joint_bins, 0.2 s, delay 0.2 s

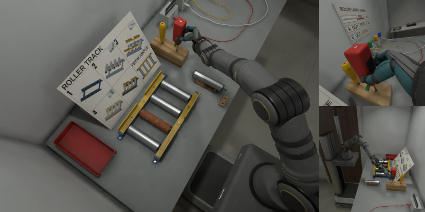R joints 23 50 -15 81 0 -15 84, 635 -357 183, 86 6 -51, 6 -100 -2, 37, tips 14 12 106, 19 61 106, 3 62 106. Torso joints 557. Base. Camera 402 176 813, 19 -30 -94, -84 -54 0

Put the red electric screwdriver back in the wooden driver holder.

128 130 128 128 128 126 129 69 128 128 128 128 128 128 128 128 128 128 128 128 128
